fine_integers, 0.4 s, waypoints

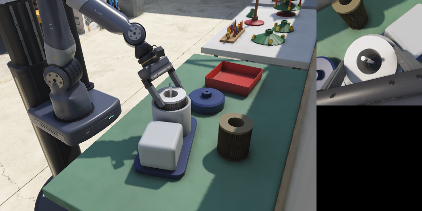R 463 122 156, 59 0 -80, 0 -100 -1, 98. Camera 903 -472 605, -54 64 -55, 79 61 -6
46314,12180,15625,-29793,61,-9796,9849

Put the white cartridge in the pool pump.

46281,12169,15292,-29817,82,-9644,8876
